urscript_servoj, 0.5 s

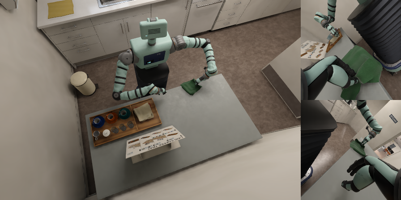R joints 54 43 -59 124 90 -74 14, 329 -8 906, 0 1 -100, 0 100 1, 25, tips 13 20 104, 18 58 105, 3 58 105. L joints -5 72 -1 109 129 -83 -49, 326 372 868, 0 -1 -100, -15 99 -1, 0, tips 13 -29 105, 18 -41 105, 4 -40 105. Torso joints 261. Base. Camera 838 -266 2066, -38 11 -92, 32 95 -2
servoj([0.9471, 0.7473, -1.0224, 2.1670, 1.5637, -1.2958, 0.2398]) # right
rq_move(177) # right
set_thumb([0.013, 0.020, 0.104]) # right
set_index([0.018, 0.058, 0.105]) # right
set_middle([0.003, 0.058, 0.105]) # right
servoj([-0.0935, 1.2616, -0.0129, 1.9070, 2.2563, -1.4524, -0.8500]) # left
rq_move(255) # left
set_thumb([0.013, -0.029, 0.105]) # left
set_index([0.018, -0.041, 0.105]) # left
set_middle([0.004, -0.040, 0.105]) # left
set_torso([0.261])
set_base([0.000, 0.000, 0.0000])

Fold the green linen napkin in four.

servoj([0.9466, 0.7471, -1.0223, 2.1658, 1.5639, -1.2954, 0.2385]) # right
set_thumb([0.012, 0.020, 0.105]) # right
set_index([0.018, 0.057, 0.105]) # right
set_middle([0.003, 0.058, 0.106]) # right
servoj([-0.3195, 1.2708, 0.1502, 2.0166, 2.2192, -1.3574, -0.8221]) # left
set_thumb([0.016, -0.057, 0.092]) # left
set_index([0.015, -0.022, 0.095]) # left
set_middle([0.004, -0.032, 0.100]) # left
